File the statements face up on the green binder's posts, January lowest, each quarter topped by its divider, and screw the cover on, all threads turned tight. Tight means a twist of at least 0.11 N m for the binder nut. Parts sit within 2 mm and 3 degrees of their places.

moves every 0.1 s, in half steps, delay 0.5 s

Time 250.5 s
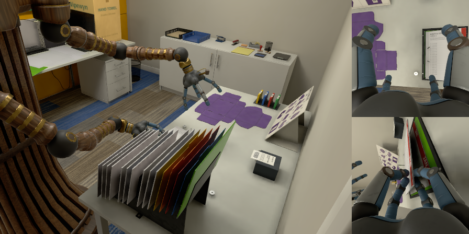C532 R493710531594534500472576559023t500479678i524501678m501521678r479499677e400653435 L549665570551584481511472405195t500610679i610500679m500390679r390500679e419619627

R459442477492492498500i495501500e507490455 L466494473507516501500
R476414490488486495500i495501500e525474463 L450492460511524499500
R484400495484482495500e537462463 L436492451512530498500
R485392490481478495500i498500500e543450457 L429492444515534498500
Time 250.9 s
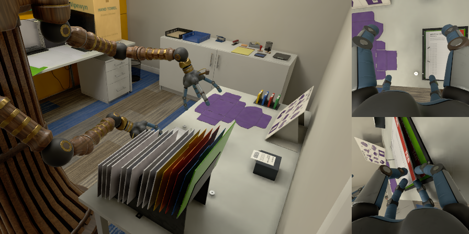C532 R486713528586549509456566560028t500476679i530499679m500524679r476500679e397655424 L549665571551584481511472405195t500610679i610500679m500390679r390500679e419619627

R482390480479474491500 L428492442516534500500
R477394467478472490500i499500500 L428492442514534501500e497482511
R474400457478470490500 L427492440514534501500e500478512
R469408449478470490500 L427492440513534499500e505476509
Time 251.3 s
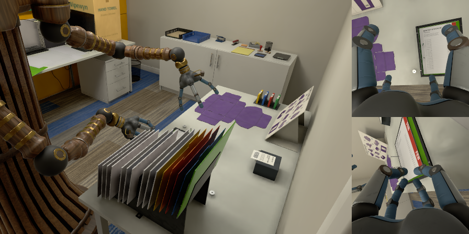C532 R479697526586549514451572549028t500476679i525500679m500524679r476500679e400651413 L539664562548585479494479402195t500610679i610500679m500390679r390500679e416618630

R465416439478472490500 L427494436513534499500
R462424432478472490500 L427500431512530500500
R462428425478470490500 L428506421508524502500e523500487
R462436420478470490500 L432516417505514502500e529510479
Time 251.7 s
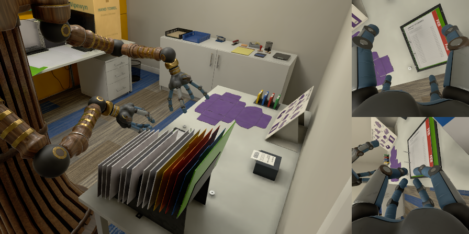C532 R474674520585546525448581526028t500476679i524500679m500524679r476500679e408638398 L523663550543587478469491405195t500610679i610500679m500390679r390500679e414614632

R460444417479470487500 L441522416503506501500e530524472
R458452414479470487500 L450520425e529528470
R457456412479470487500 L460512442e524522473
R458462409480470486500 L466504453e523516476
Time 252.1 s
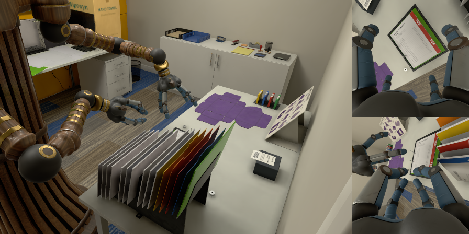C532 R466657506582544537452588501028t500476679i524500679m500524679r476500679e410620376 L508663535539589476449499414195t500610679i610500679m500390679r390500679e416612632

R457466407480470486500 L472500458e524512477
R457472405480470486500 L472498458e524512477
R459478404482470485500 L472498458e525512475
R458484402482470485500 L471498457e526512474
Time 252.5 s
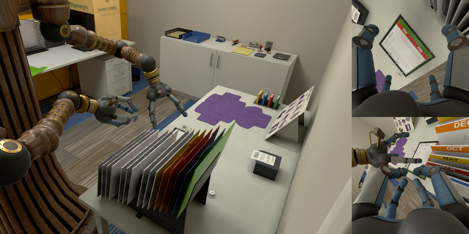C532 R457646488577543548463590477028t500476679i524500679m500524679r476500679e403596352 L497667519538589476447500415195t500610679i610500679m500390679r390500679e421617627

R457488400482470485500 L471498457e527512471
R459492399482470485500 L473498460e525512472
R460498396483470482500 L474498462e525512472
R460506396483470482500 L481498474
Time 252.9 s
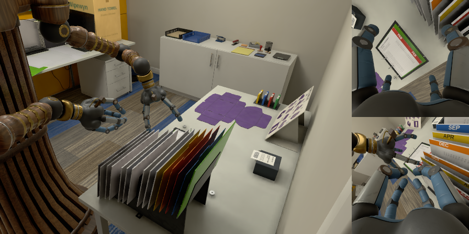C532 R447640468570543558480589458028t500476679i524500679m500524679r476500679e382572332 L491668510538589476447500415195t500609679i610500679m500390679r390500679e426620622

R460512396483470482500 L491498489
R464518396483468482500
R466526395483470482500
R467538397483470482500e390570505
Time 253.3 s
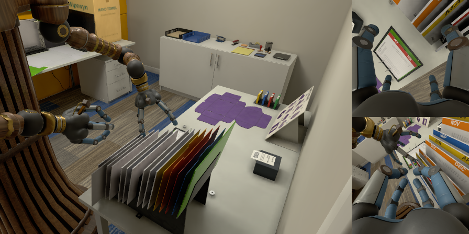C532 R438639447561543567502583445028t500476679i524500679m500524679r476500678e351559320 L486668501538589476447500415195t500609679i610500679m500390679r390500679e431623616

R472548401483470482500e418572510
R479560411486472483500
R485574421488476486500
R493574439491484492500
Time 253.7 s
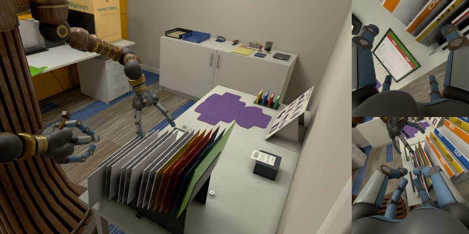C532 R429642425551544574526574438028t500476679i524500679m500524679r476500679e318566316 L485667499538589476447500415195t500609679i610500679m500390679r390500679e431623615

R500566459495494496500
R502544478
hold
hold
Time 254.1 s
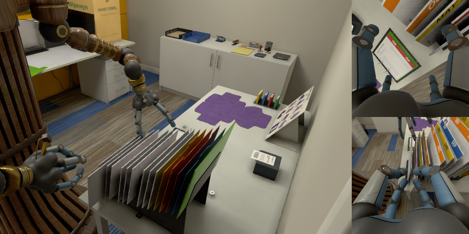C532 R423655406541545579548563439028t500476679i524500679m500524679r476500678e302584319 L485667499538589476447500415195t500609679i610500679m500390679r390500679e432623615

R498500501
hold
hold
R499502503 L499500503
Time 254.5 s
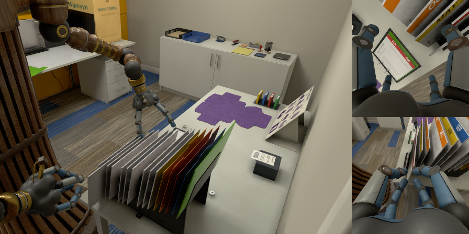C532 R423665401540545580551561439028t500476679i524500679m500524679r476500678e301592320 L485667499538589476447500415195t500609679i610500679m500390679r390500679e432623615

hold
hold
R507502508505504509500
R513504515509510516500e536484491 L498500501
R517508522510512522500e547482489
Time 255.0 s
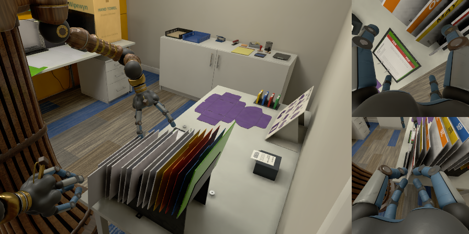C532 R423665401540546579550561439028t500476679i524500679m500524679r476500678e302591320 L485668499538589476447500415195t500609679i610500679m500390679r390500679e431623615

R519510529510512522500
R523510537506510515500
R525510543504506507500t500503500i498500500m500498500r502500500
R525510548501502502500t500505500i495500500m500495500r504500500
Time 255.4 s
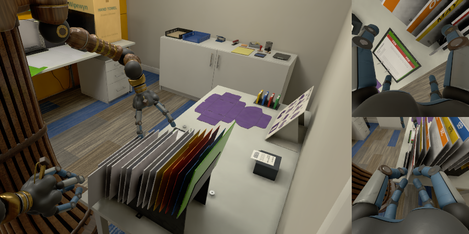C532 R424666402540546580546565440028t500476679i524500679m500524679r476500678e305590319 L485668500538589476447500415195t500609679i610500679m500390679r390500679e431623615

R525510548t500505500 L498498501
R523510544t500505500i495500500m500495500r505500500
R519508538t500505500i495500500m500495500r505500500
R510504522t500505500i495500500m500495500r505500500
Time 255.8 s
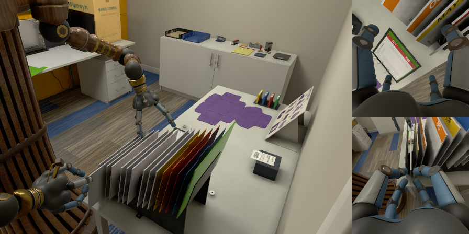C532 R429668408540546579532574441028t500476679i524500679m500524679r476500678e315590318 L485668500538589476447500415195t500609679i610500679m500390679r390500679e431623615

R500500509t500506500i495500500m500495500r505500500
Rt500501500i494500500m500494500r505500500
Ri499500499m500499499r505500500 L500498504
L514494524
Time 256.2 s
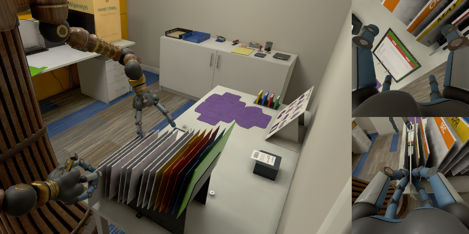C532 R435671418540546579532574441016t500483679i518500679m500519679r481500679e325592318 L485668500538589476447500415195t500609679i610500679m500390679r390500679e431623615

Rt500513494i485499492m499486492r513501492 L529490548
Rt500521488i472499483m499472483r525501483 L540486571e469470543
R498496501t500526482i464498473m499464474r533501473 L549482587e464462550
R500486500t500525483i465498474 L558480594500498500500e462466547
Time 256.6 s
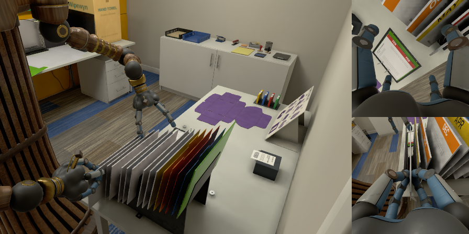C532 R436671420540546579532574441009t500486680i514501680m501515680r486499679e326592318 L485668500538589476447500415195t500609679i610500679m500390679r390500679e431623616

R503472498m498466475r532501475 L559484593498496501500e463474537
R507448496i466497475r531501476 L564488588496490500500e467482530
R510424494 L566492584493484499500e474492519
R511406491 L570496580491476500500e482504508
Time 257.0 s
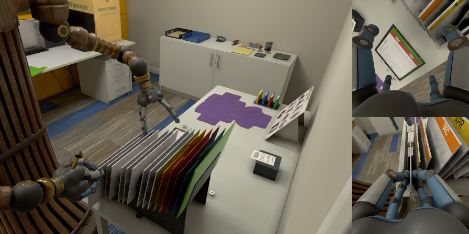C532 R436671420540546579532574441004t500489679i512502679m502512678r489499678e326592318 L492666511538589476447500415195t500610679i610500679m500390679r390500679e424617625

R513396490 L573498576488470500500e488512500
R515392489 L574502573487466501500e493518495
R515392489t500524484m497467476 L574504570487466501500e500520491
R513392490 L575504568486466499500e507516489
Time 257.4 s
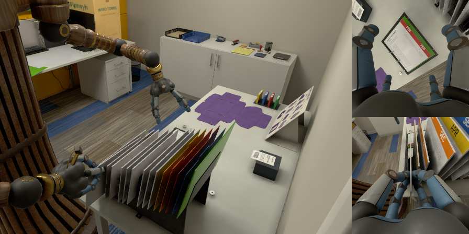C532 R437663419540547579532574440003t500489678i512502678m502511678r490499677e327583316 L506663531538589476451498413195t500610679i610500679m500390679r390500679e417613631

R513394490e495448503 L574504566486464499500e511514487
R515394489e496450505 L572504567486464499500e516514484
R514394492i466496474r531502476e494454506 L571504565488466500500e520510482
R511394499504502500500e494458506 L561504555490470499500e522508483
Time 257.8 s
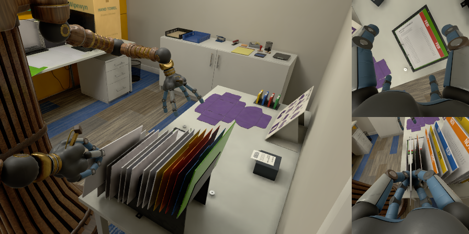C532 R441640417540547579532573440003t500489678i512502678m502511678r490499677e327566316 L523663548542587477472488405195t500610679i610500679m500390679r390500679e414616631

R509400508507506501500e493458508 L546502541492478498500e518504487
R501422543513516502500e500460509 L522500522496488498500e511506491
R498448577519526505500e512462509 Le506502494
R502480597522530506500e540470510
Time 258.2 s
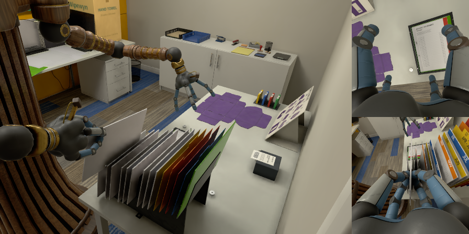C532 R444617415540548578531573440003t500489678i512502678m502511678r490499677e325552317 L540664563547585479498477403195t500610679i610500679m500390679r390500679e417618628

R512504601522530506500t501524483i466495474m496468476
R520522597522530506500 L501500497
R524532590523532508500
R523540586523532508500
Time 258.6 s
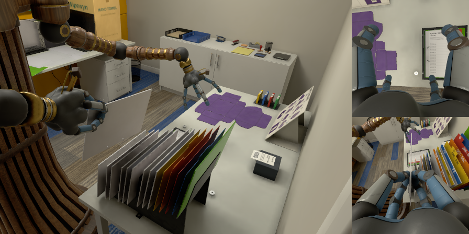C532 R446598421545545577524577441002t500489678i512502678m502511678r490499677e325539320 L549665571550584481511472405195t500610679i610500679m500390679r390500679e419619627

R521542582522532506500
R521546578521532504500
R522550575522530506500
R523552572522530506500
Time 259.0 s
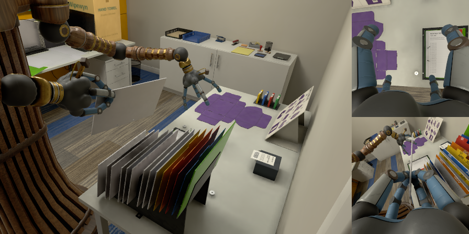C532 R451599443560536571507586450003t500489678i512501678m502511678r490499677e344535323 L549665571550584481511472405195t500610679i610500679m500390679r390500679e419619627

R523554570521530504500t501524483i466494474m495468477r531503476e620654554
R522556568523530503500e604668565
R521558566524530502500
R522558563523532501500
